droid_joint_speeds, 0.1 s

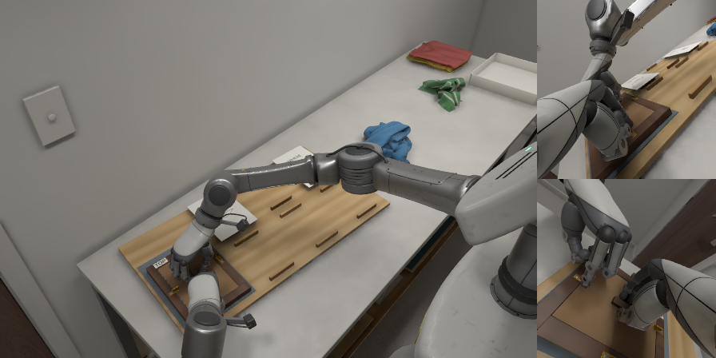R joints 71 22 -69 57 -78 54 133, 654 103 787, 0 0 -100, 10 100 0, 16, tips 16 35 133, 24 67 134, 6 68 135, -11 70 132. L joints 62 65 -100 120 -23 -36 117, 569 110 789, 26 -33 -91, -83 41 -39, 0, tips 22 -47 87, 18 -55 136, 7 -47 80, -11 -44 71. Torso joints 622. Base. Camera 39 442 1677, 54 -53 -65, -71 -70 -2

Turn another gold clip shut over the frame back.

[0.00, 0.01, 0.00, 0.02, 0.00, 0.00, 0.01, 0.81, 0.000, 0.000, 0.000, 0.000, 0.000, 0.000, 0.000, 0.000, 0.000, 0.000, 0.000, 0.000, 0.13, -0.03, -0.04, 0.12, 0.18, -0.13, -0.09, 1.00, 0.000, 0.000, 0.000, -0.001, -0.010, 0.005, 0.000, 0.000, 0.000, 0.000, 0.000, 0.000, 0.001, 0.000, 0.000, 0.00]
